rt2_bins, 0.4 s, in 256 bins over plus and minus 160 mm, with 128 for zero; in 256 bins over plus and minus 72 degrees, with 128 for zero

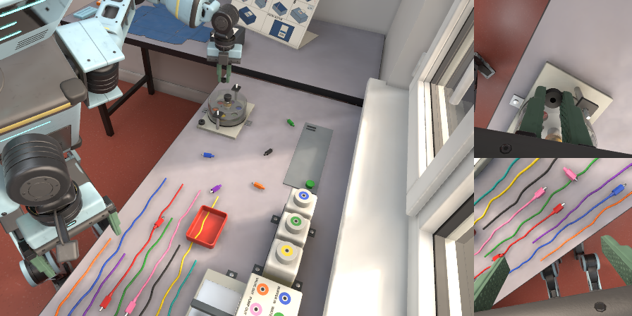R 498 9 199, 0 0 -100, 0 -100 0, 110. L 128 653 95, 1 0 -100, 73 69 0, 19. Base. Camera 858 3 732, -48 49 -73, 67 74 6

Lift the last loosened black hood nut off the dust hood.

0 128 128 128 128 128 128 0 125 126 83 128 128 85 254 128 128 128
